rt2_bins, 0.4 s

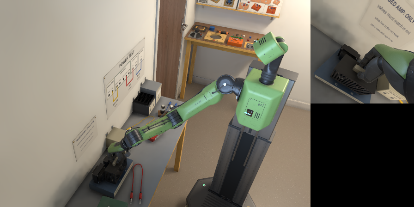R 548 -533 158, 1 2 -100, 25 -97 -2, 7, tips 14 36 124, 21 59 125, 4 58 125, -10 40 63. Base. Camera 1237 103 1300, -67 -40 -63, -54 84 4

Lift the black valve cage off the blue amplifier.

0 128 128 136 128 128 126 255 128 128 128 128 128 128 128 128 128 128 128 126 128 128 128
